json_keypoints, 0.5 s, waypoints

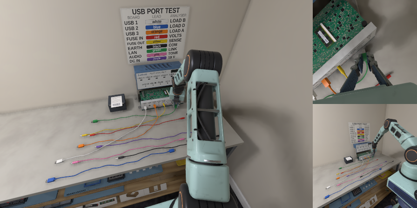R 676 -201 889, 31 -16 -94, -45 -89 0, 14. Base. Camera 1 115 1554, 72 -18 -67, -24 -97 0
{"arm": {"points": [638.7, -182.7, 1001.2, 683.6, -186.4, 888.7, 668.3, -216.5, 888.6]}, "base": [0.0, 0.0, 0.000]}

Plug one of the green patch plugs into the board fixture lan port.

{"arm": {"points": [629.7, -185.0, 1013.4, 672.0, -175.8, 901.1, 671.2, -195.8, 900.9]}}
